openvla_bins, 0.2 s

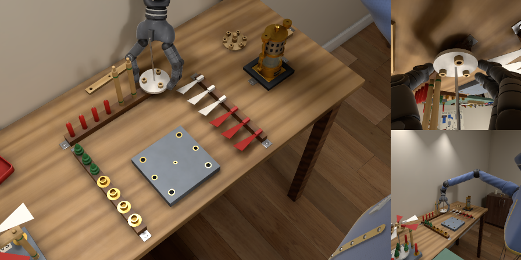R -121 -150 1384, -7 91 41, 97 16 -19, 89, tips 0 -58 176, 15 54 178, -15 54 178. Base. Camera 1972, 0 -55 -84

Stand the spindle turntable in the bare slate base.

128 128 128 128 128 128 137 128 129 128 128 126 128 128 126 128 128 128 128
